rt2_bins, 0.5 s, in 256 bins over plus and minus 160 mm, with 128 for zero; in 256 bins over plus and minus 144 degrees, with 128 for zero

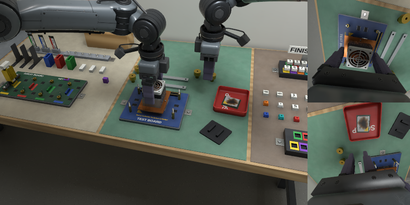R 378 -148 87, 0 0 -100, -100 0 0, 28. L 276 2 74, 0 0 -100, 100 0 0, 85. Base. Camera -335 -205 608, 70 24 -67, 28 -96 -6

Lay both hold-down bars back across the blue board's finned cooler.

0 128 128 128 128 128 128 179 134 131 159 128 128 128 47 128 128 128
